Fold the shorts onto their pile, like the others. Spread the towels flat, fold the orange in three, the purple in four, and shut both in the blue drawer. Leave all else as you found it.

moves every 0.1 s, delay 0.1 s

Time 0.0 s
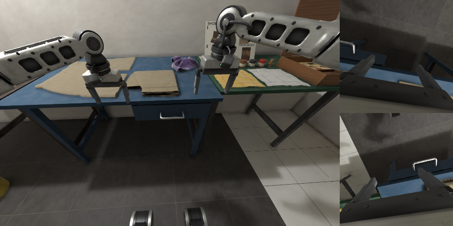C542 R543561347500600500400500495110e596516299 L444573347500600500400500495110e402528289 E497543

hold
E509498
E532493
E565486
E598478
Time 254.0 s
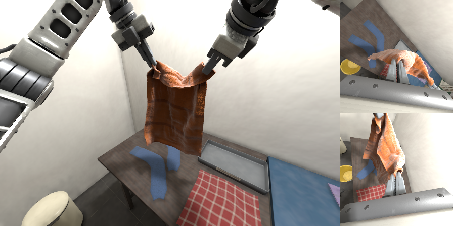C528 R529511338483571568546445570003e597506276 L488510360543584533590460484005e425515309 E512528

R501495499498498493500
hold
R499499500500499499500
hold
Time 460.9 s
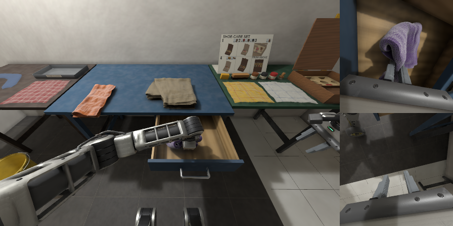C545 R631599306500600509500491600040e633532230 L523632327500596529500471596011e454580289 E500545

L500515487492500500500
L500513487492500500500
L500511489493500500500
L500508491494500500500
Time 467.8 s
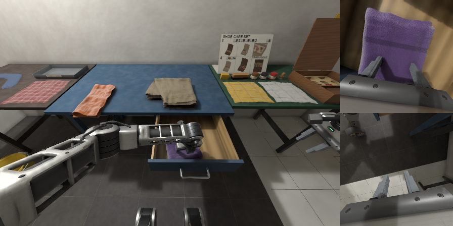C545 R631599306500600509500491600040e633532230 L522642323496598520598500519075e456573295 E500545

L500506500
L500503500
hold
L500501500
hold
L500501501
L500501503501500501500
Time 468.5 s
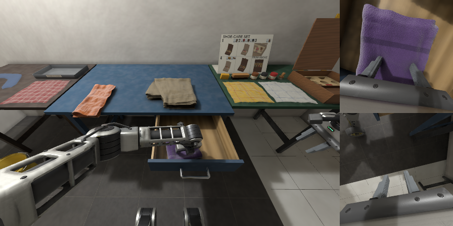C545 R631599306500600509500491600040e633532230 L523643323496598520598500519075e457573294 E500545

L500500505502500501500
L500500508503501500500
L501501512504501500500
L501501514505501501500
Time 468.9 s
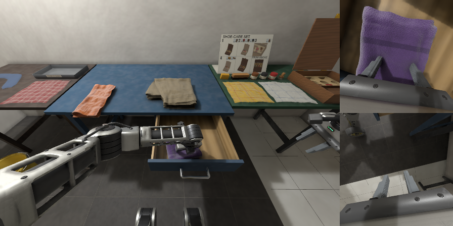C545 R631599306500600509500491600040e633532230 L523643326496597523598500518075e458573294 E500545

L501500515505501501500
L500501516505501501500
L501501516506501501500
L502500516506501501500
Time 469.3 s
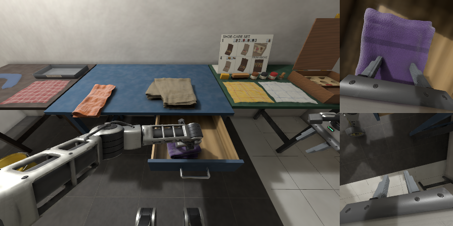C545 R631599306500600509500491600040e633532230 L523643331495595529598500517075e459572295 E500545

L501500516506501501500
L500501516505501501500
L501501516505501500500
L501500516506501500500
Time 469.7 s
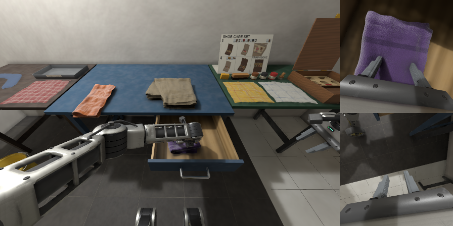C545 R631599306500600509500491600040e633532230 L523643339494592538599500516075e462571295 E500545

L501500516506501501500
L501501514505501501500
L502501512504501500500
L501501509504500500500
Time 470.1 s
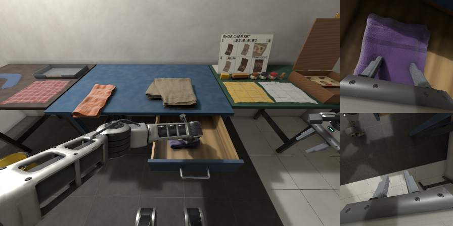C545 R631599306500600509500491600040e633532230 L524643345493589545599500514075e465570295 E500545

L501501507
L500501503501500500500
L500501501
hold
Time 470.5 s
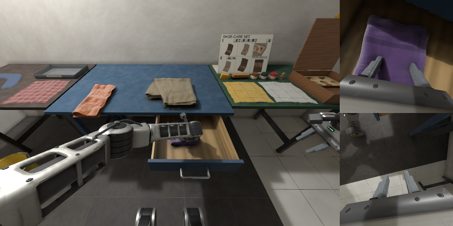C545 R631599306500600509500491600040e633532230 L524643348493588548599500514075e466570294 E500545

hold
L500501502501501500500
L500501505502501501500
L500501509503501501500
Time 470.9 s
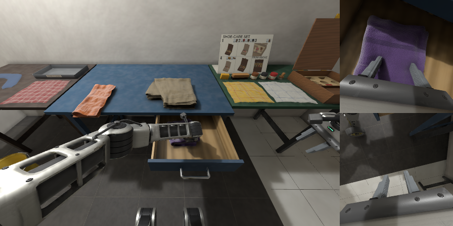C545 R631599306500600509500491600040e633532230 L524643349493587549599500513075e466570294 E500545

L501501511504501500500
L501501514505501500500
L502501515505502501500
L502501516505502501500e511494500
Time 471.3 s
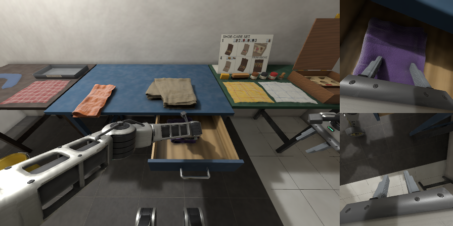C545 R631599306500600509500491600040e633532230 L525643354493584554599500512075e468569294 E500545

L502501516506501500500e511494500
L501501517506501500500
L501501516505501500500
L501501514504501500500
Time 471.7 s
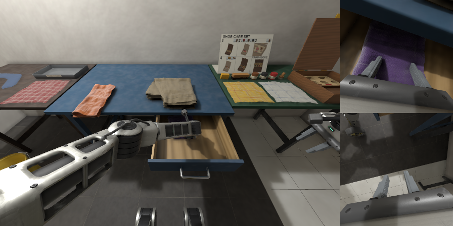C545 R631599306500600509500491600040e633532230 L525642361494579561600500510075e473567294 E500545

L501502512503501500500
L500502509503501500500
L500501507
hold
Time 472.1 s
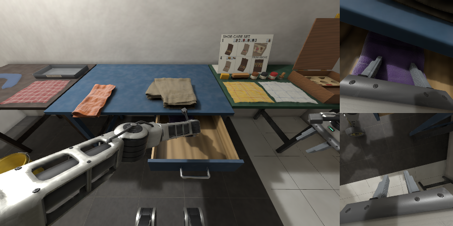C545 R631599306500600509500491600040e633532230 L525642365494576565600500509075e477568291 E500545

L500502501500500500500
hold
hold
L500498497
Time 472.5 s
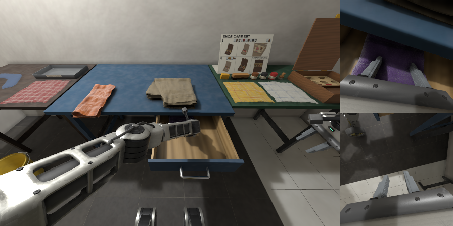C545 R631599306500600509500491600040e633532230 L526642366494575565600500509075e478568291 E500545

L500493495499500500500
L500487492
L500481490498500500500
L499477486497500500500
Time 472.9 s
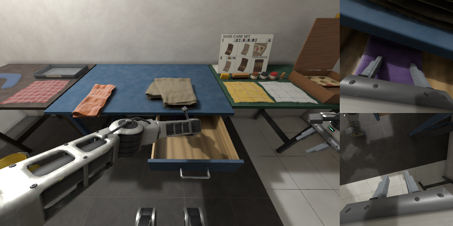C545 R631599306500600509500491600040e633532230 L526637363494576564600500508075e471565295 E500545

L498475483497500500500
L498475480496500500500
L497475480496500500500
L495476481497499500500
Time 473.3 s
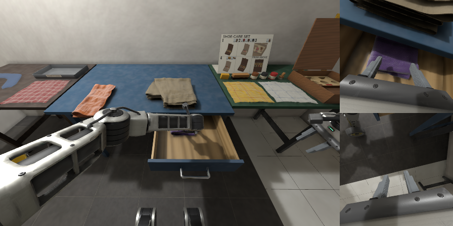C545 R631599306500600509500491600040e633532230 L525628356495579561600500508075e464561299 E500545

L494477483498499499500
L492479485498499498500
L489481488499498496500
L485481490500495492500
